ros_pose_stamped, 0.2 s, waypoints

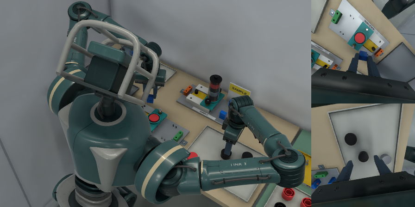R 414 -199 81, -1 0 -100, -96 -26 1, 63. L 338 150 143, 0 1 -100, -58 81 1, 25. Base. Camera -390 -606 1192, 49 49 -72, 71 -70 1
right_pose: {position: {x: 0.4139, y: -0.1995, z: 0.0807}, orientation: {x: 0.794, y: -0.607, z: -0.003, w: 0.005}}
right_gripper: {position: 0.0631}
left_pose: {position: {x: 0.3382, y: 0.1497, z: 0.1435}, orientation: {x: -0.306, y: 0.952, z: 0.005, w: 0.004}}
left_gripper: {position: 0.0248}
base: {forward: 0.0000, left: 0.0000, turn_left: 0.000}

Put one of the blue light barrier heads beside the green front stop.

right_pose: {position: {x: 0.4138, y: -0.1996, z: 0.0805}, orientation: {x: 0.794, y: -0.607, z: -0.004, w: 0.005}}
left_pose: {position: {x: 0.3161, y: 0.0882, z: 0.1205}, orientation: {x: -0.209, y: 0.978, z: 0.001, w: 0.000}}
left_gripper: {position: 0.0169}
base: {forward: 0.0000, left: -0.0001, turn_left: 0.000}
